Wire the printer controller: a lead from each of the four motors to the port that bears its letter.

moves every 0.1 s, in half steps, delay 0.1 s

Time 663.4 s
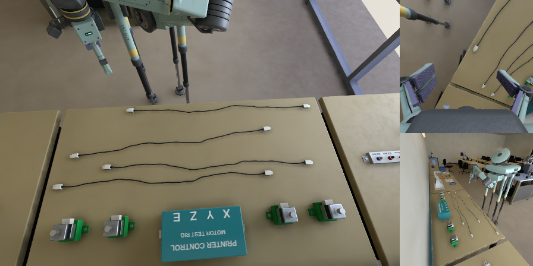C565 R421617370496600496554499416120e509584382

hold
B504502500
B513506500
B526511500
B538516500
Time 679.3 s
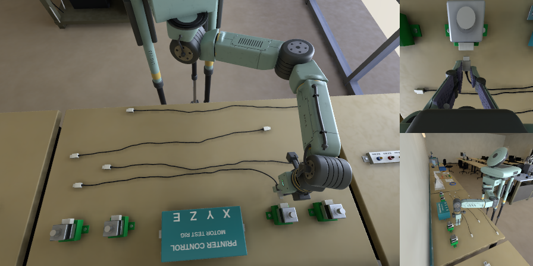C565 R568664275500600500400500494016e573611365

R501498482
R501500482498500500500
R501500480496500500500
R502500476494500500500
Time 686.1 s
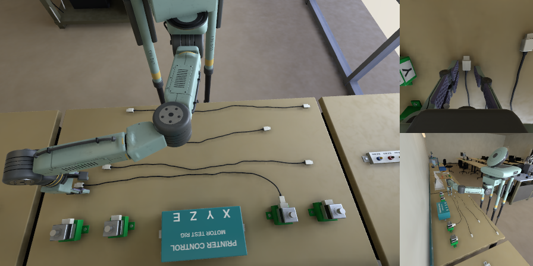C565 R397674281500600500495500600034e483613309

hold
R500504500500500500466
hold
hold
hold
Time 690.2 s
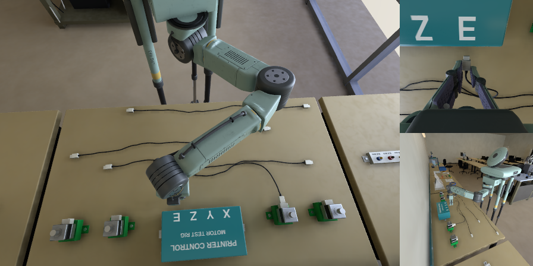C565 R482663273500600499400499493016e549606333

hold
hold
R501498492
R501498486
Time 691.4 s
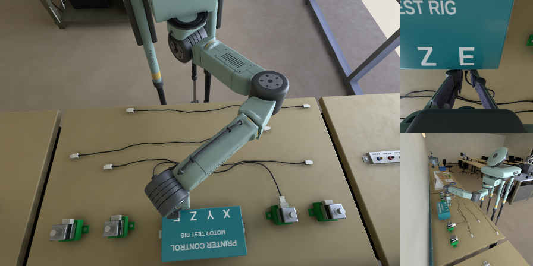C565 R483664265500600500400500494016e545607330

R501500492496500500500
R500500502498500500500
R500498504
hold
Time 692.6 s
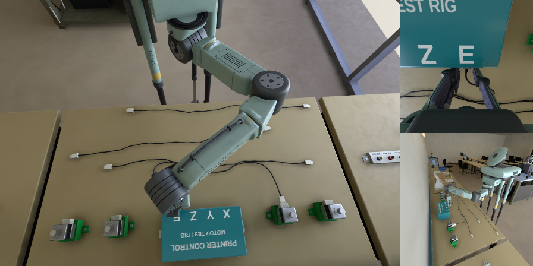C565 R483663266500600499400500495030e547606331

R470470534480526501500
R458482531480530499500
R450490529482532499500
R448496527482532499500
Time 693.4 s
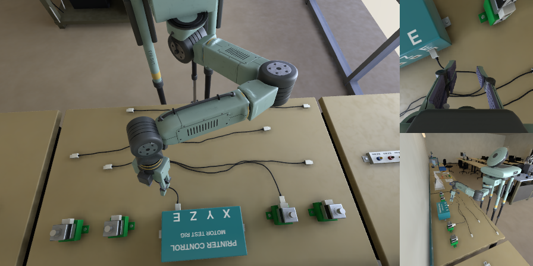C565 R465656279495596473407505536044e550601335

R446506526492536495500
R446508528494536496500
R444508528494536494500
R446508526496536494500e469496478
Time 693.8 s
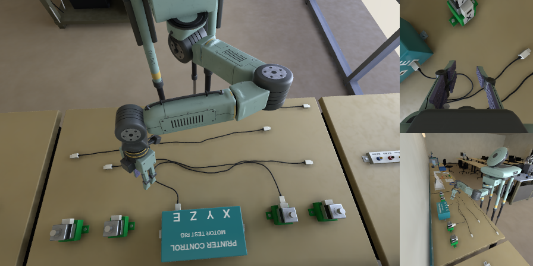C565 R453657285490595469420511559044e545602331

R446508528498536494500
R448508529498536494500
R446510528496536494500
R446510526496536494500
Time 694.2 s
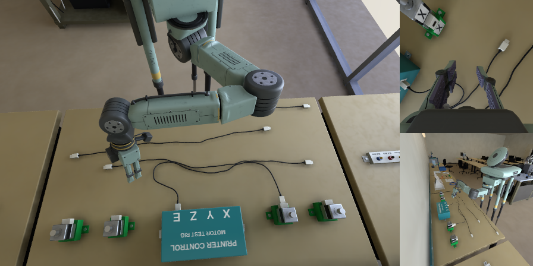C565 R443659290487594470437515576044e538601326

R448508527496536494500
R448508527496536494500e463494481
R446510528496536494500
R452508525496530496500
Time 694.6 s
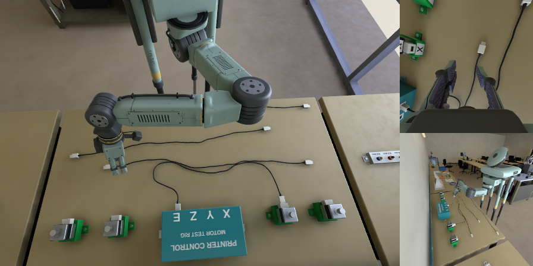C565 R430661297483594472464521591044e530602321

R465506518498524498500
R477504512498516498500
hold
R498500502500502500500
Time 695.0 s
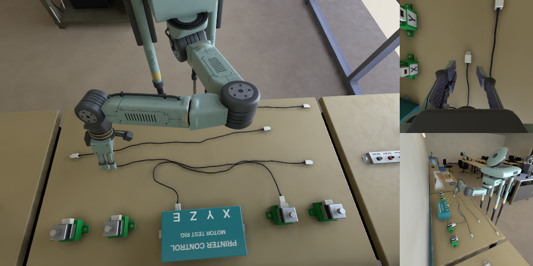C565 R422662301481594473482524595044e524602318

hold
hold
R498508496508500495490
R495516492519500487500
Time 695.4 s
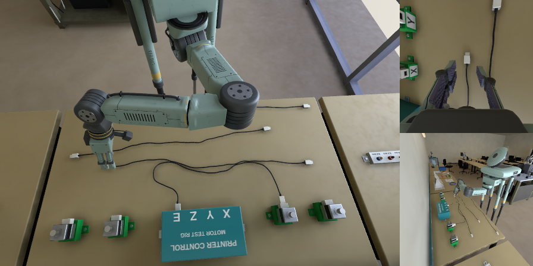C565 R421662301481594473483524596044e523602318

R493524489525500482500
R493528487527500480500
R493528489525500482500
R495528492519500485500
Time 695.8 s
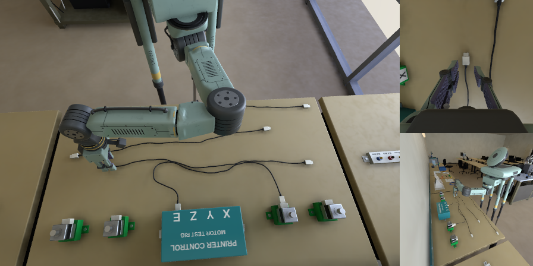C565 R420667299493599490485509598034e514605314

R496528494511498491500e474508492
R500528498504498498500
R500516500
R500506500500500500500
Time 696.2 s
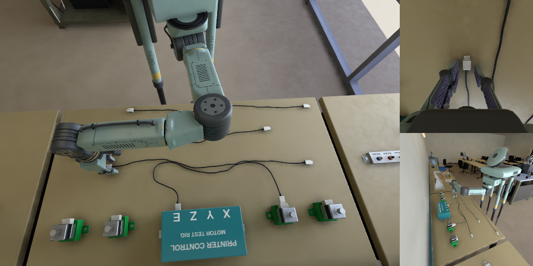C565 R419673298500600500484500599034e509608312

R500504500500500500466
hold
hold
hold
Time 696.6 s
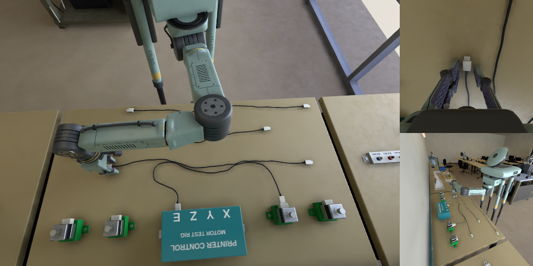C565 R419674298500600500484500599029e509608312

hold
hold
hold
hold
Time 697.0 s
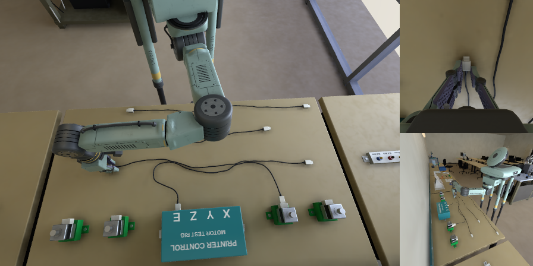C565 R419674298500600500484500599016e509608312

hold
hold
R498480502494492504500
R500460500487484509500
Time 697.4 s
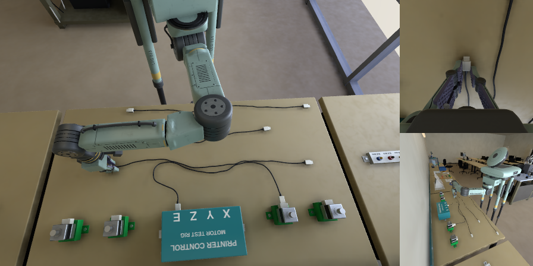C565 R419674298500600500484500599016e509608312

R505454492485476513500
R507456486485472515500e535470516
R507466482485470517500
R509472481485468517500
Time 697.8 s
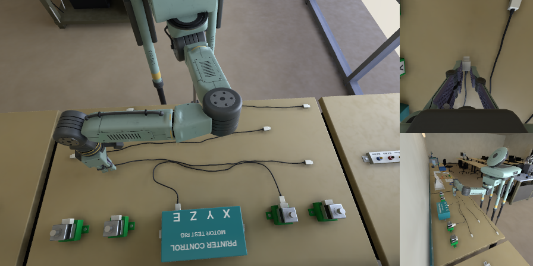C565 R420665296492599489468508594016e514603315

R511478479489466515500
R514480477491464515500
R513486479493466514500
R513488479495464514500e519490511
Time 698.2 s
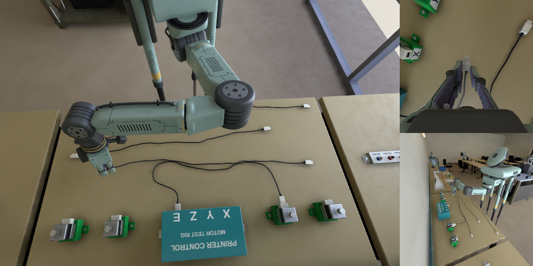C565 R422660292485596477444511582016e521600318

R513492479499464512500e515490509
R511496481503464510500
R511500481503464510500
R513500479505462510500
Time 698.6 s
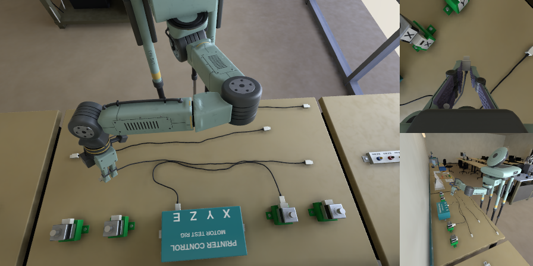C565 R425658287483594472423506564016e525599319

R515500479507464511500
R513502481509464509500e502498502
R511504481512464505500
R511504481514464501500
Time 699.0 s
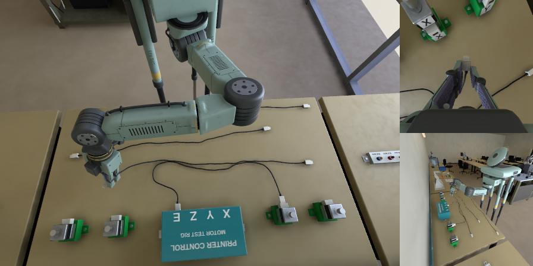C565 R428658283484595472409497540016e526600320

R513506483518466499500
R515506483520468497500
R513506485520470495500
R511508483522470494500
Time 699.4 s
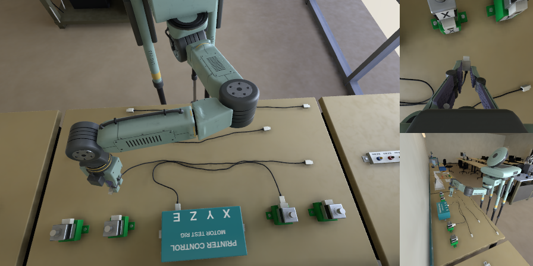C565 R431659279491598481401493515016e523601318

R510512473520474493500
R509516460518482493500e463508485
R507518454513490493500
R505514458508496495500
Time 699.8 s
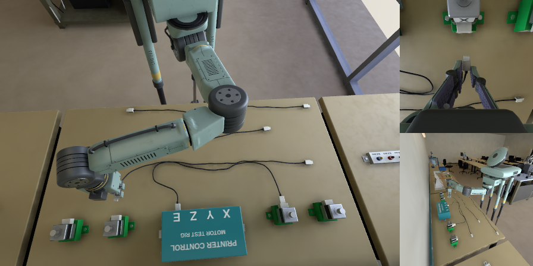C565 R433662273498600496400498495016e516603315

R502508474
R501504492
hold
R500500500
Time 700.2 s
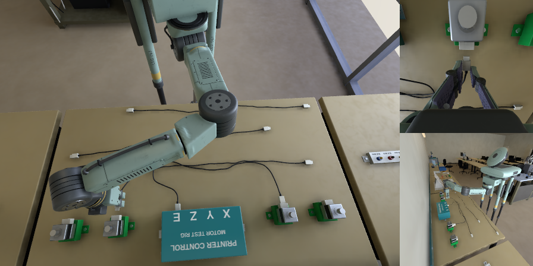C565 R434664267500600500400500493016e512605313

R500500498
R501498492
R501498486
R501500482
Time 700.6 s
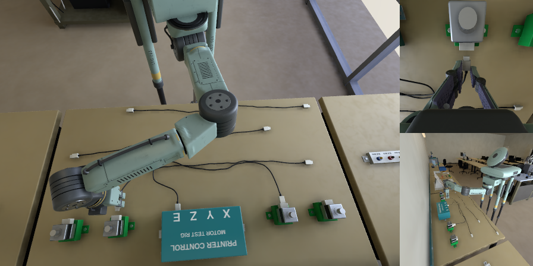C565 R434664267500600500400500493016e511605313

R501502482
R501500482
R501498480496500500500
R502500476
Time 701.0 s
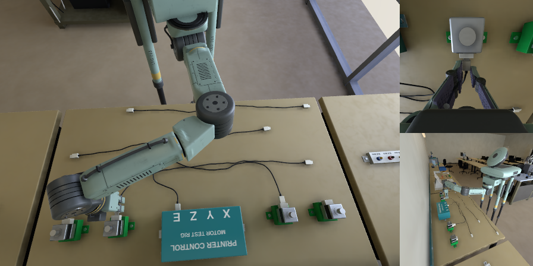C565 R434664263500600500400500494016e510606313

R502500474494500500500
R501498480
R501498482
R501498492496500502500e506494502
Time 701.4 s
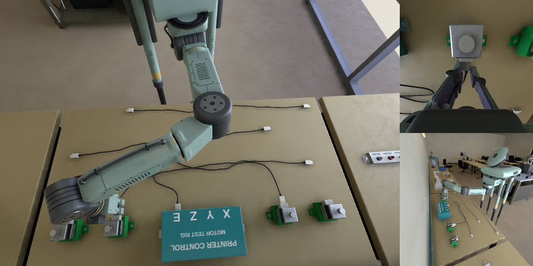C565 R434664262501600500400501494016e508606312

R502498502498500502500e508492503
R502498504e506492502
hold
hold
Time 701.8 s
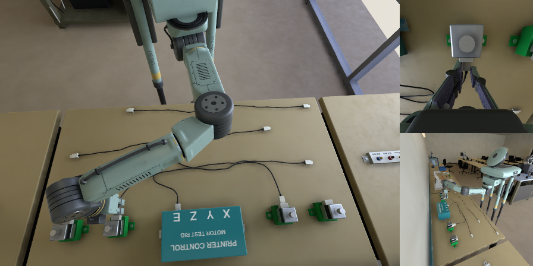C565 R434664262500600500400500493016e509605313

R500498502502500500511
hold
hold
hold
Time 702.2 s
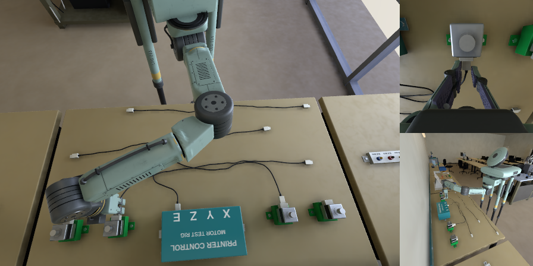C565 R434664262500600500400500493024e509605313

R503490508496496502517
R508470525488490505500
R532462534483482507500
R568470539483476507500e595468543
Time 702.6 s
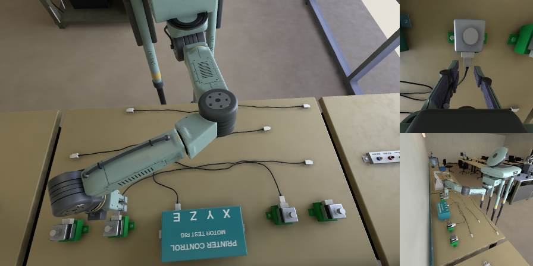C565 R435661264498600496401498490037e513603314

R594484536485472507500e610474556
R606492533487474507500e612486564
R608496531488474505500e604490569
R612498530488474503500e597490577
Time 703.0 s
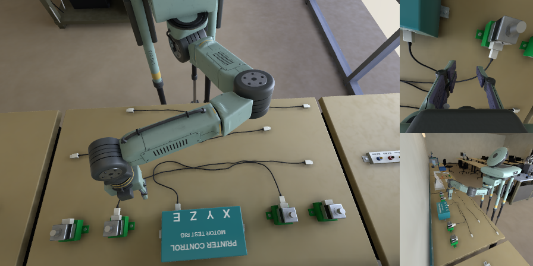C565 R453656272495598483404491472044e535598325

R608498529490474503500e587492580
R612498530490474501500e580494586
R610500530492474499500e570494587
R608502527494474500500e562500586
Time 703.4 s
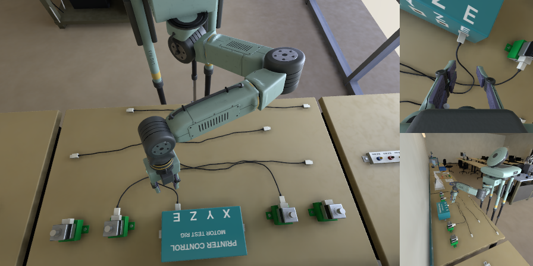C565 R474656278496596474411485457044e556596343

R609502525494474500500e554504586
R613504524496472500500e548504587
R613504524498470500500e540504585
R611506524500470500500e533506580
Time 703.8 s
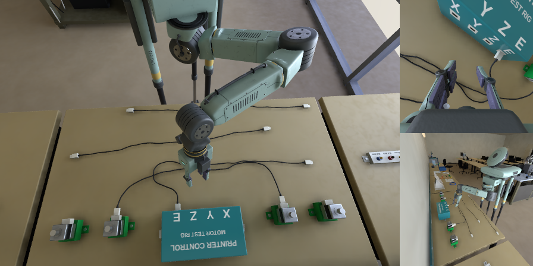C565 R501656284503595468423482439044e568597363

R613508524500470498500e527506578
R611508522500470498500e521506572
R613506522500470500500e517506571
R611508522500470500500e513506567
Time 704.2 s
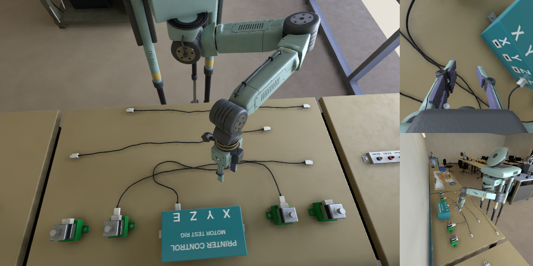C565 R525658290510595469438481424044e575599380

R609508521500470500500e510508561
R609506521500472500500e508510557
R613506524498472500500e504510554
R615508524498470500500e503508550
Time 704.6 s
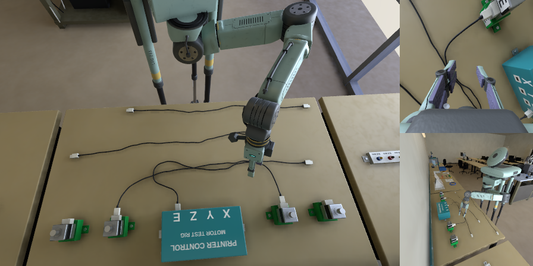C565 R549659294515595471457481412044e577601394

R613508524498470500500e501508542
R613506522498470500500e502510536
R609506521498470500500e500510528
R613508524498470500500e500510524
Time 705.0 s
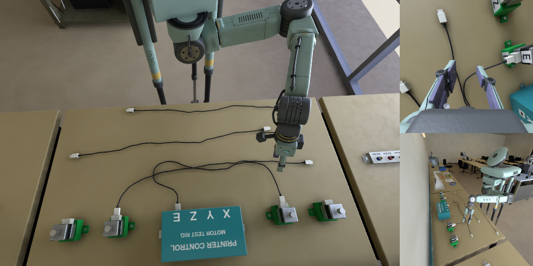C565 R574661299521594474477479405044e578603404

R601506521498474500500e501510518
R575504515496480500500e501510512
R547504509498486498500e500502506
R522500503e500500502
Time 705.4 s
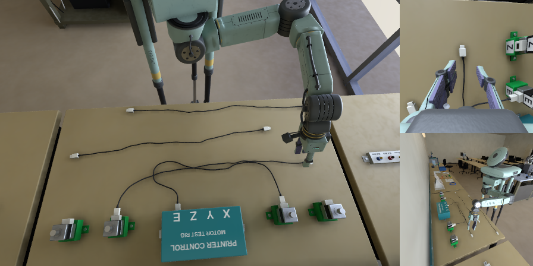C565 R595662304525594477496477403044e578605409

hold
hold
R498500500500500500500
hold
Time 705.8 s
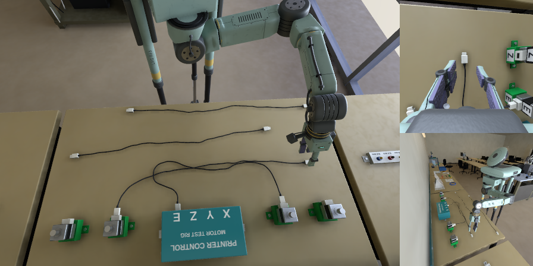C565 R598662304526594477499477403044e578606409

hold
R498500500
hold
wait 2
R504510498507500509490
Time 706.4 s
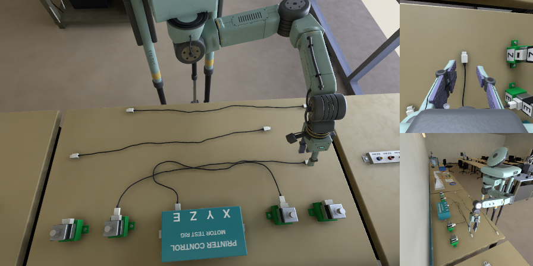C565 R598662304526594477499477403044e578606409

R508518497515500517500
R511524493520500525500
R511526491524500528500
R509528493522498524500
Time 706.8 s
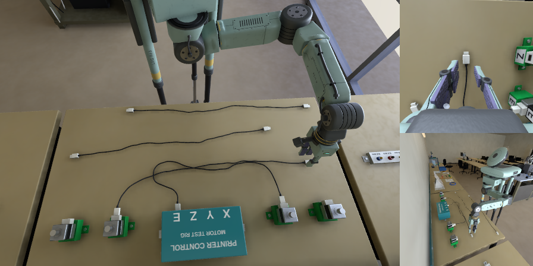C565 R599666303512599489501488401034e579608402

R508528495517498519500
R504530496509500513500e500514468
R502530498e501512486
R502518500502500500500e500506496
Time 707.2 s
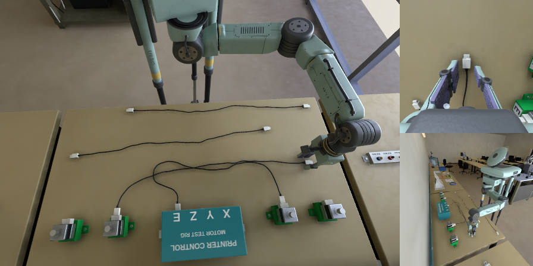C565 R601673302499600500502500400034e579611390

hold
R500504500
R500504500500500500466
hold
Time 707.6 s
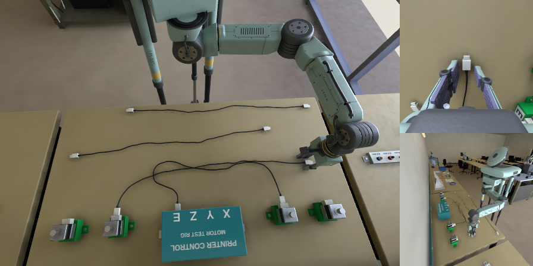C565 R601674302500600500502500400034e579612390

hold
hold
hold
R500502500
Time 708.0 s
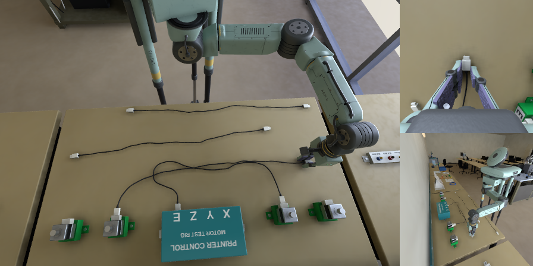C565 R601674302500600500503500400017e579612390

hold
hold
hold
hold
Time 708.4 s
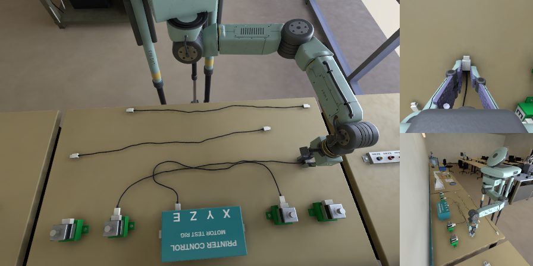C565 R601674302500600500502500400016e579612390

R500484500494508494500
R496464498489516487500
R484450495487522485500
R468452492487526483500e496470532
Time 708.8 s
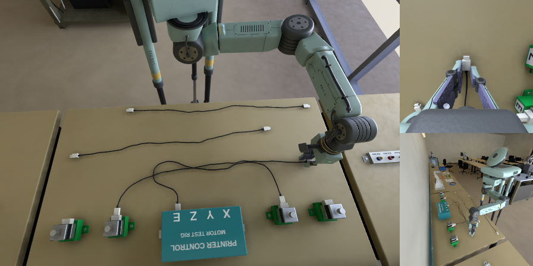C565 R600669302506600495495495400016e579610393

R451460487487530483500e496472528
R439464484489532483500e495474520
R433468481491532485500
R431472481491532485500
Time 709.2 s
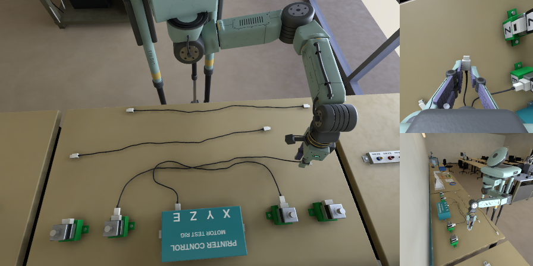C565 R591661299515598485474489404016e578604399

R431478481493532487500
R431480481497534490500e496484494
R427486481499536490500e497484488
R429492483501534492500e497490482
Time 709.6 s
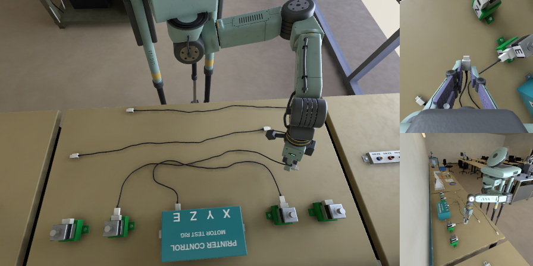C565 R574655295520595475447489416016e577601399

R429496481502536494500e498494476
R429498481504536494500
R429500483504538494500
R431500483504536496500
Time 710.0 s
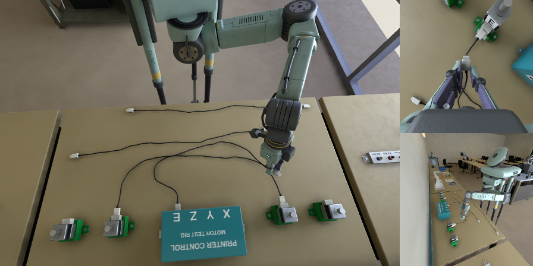C565 R558655291518594472426494433016e577599394

R431502483506536496500e495496462
R431506483510534499500e493494455
R429510483512534501500e491498449
R433510483514534501500
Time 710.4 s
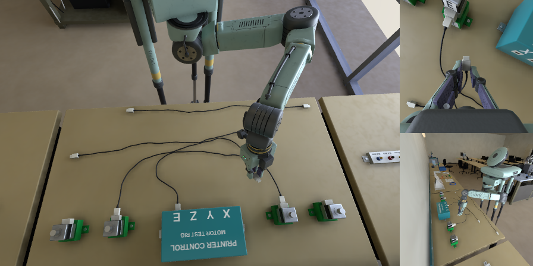C565 R543655287513596473411499455016e576599386

R433512485518534503500
R435514486520530505500
R437518486520530505500e481508433
R443518484520528503500e477506432
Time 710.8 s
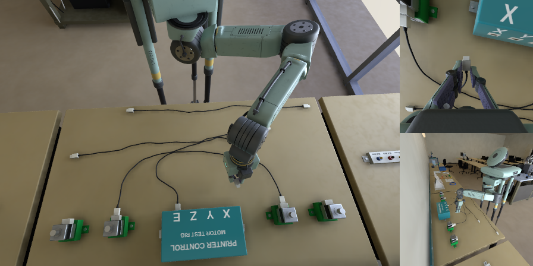C565 R530658284506598483403501475016e573600373

R454518473520522505500e473508430
R469518462516514505500
R485518457512508503500
R497516460508504501500
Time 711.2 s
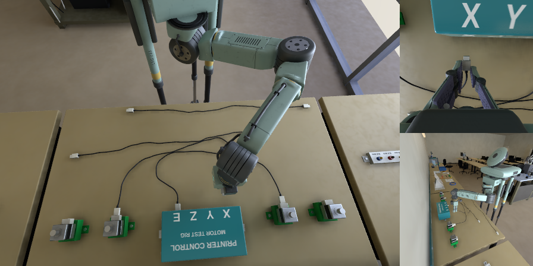C565 R520662278500600497400500492016e567602358

R502510476
R501502492
hold
hold
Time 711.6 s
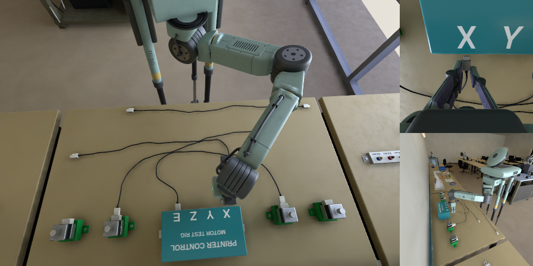C565 R520664273500600500400500493016e564604352

R500500494
R501500486
R501500482
R501500482
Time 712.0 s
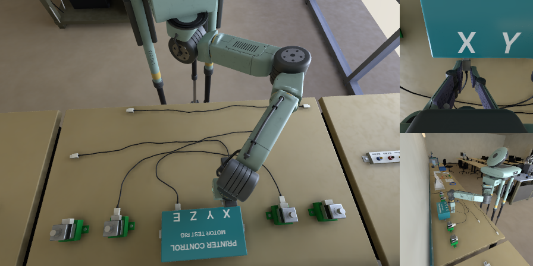C565 R520664271500600500400500493016e564605351

R501500482498500500500
R501500480496500500500
R501500478
R502500474494498500500
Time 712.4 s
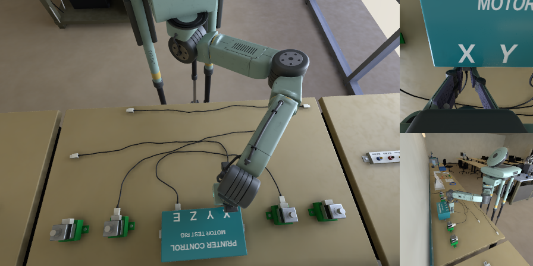C565 R520664268500600500400500494016e562605348

hold
R501500484494500500500
R500500494496502500500e500492502
R500500502498502500500e503490508
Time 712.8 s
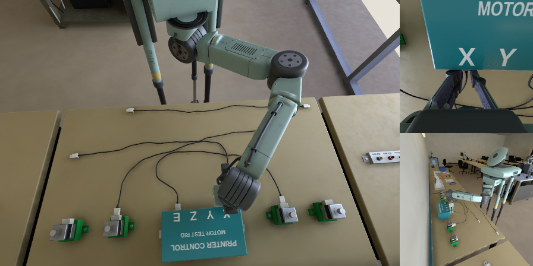C565 R520664267500600500400500493016e562606347

R500500504
R500498504500500500500
hold
hold
R500498502500500500511
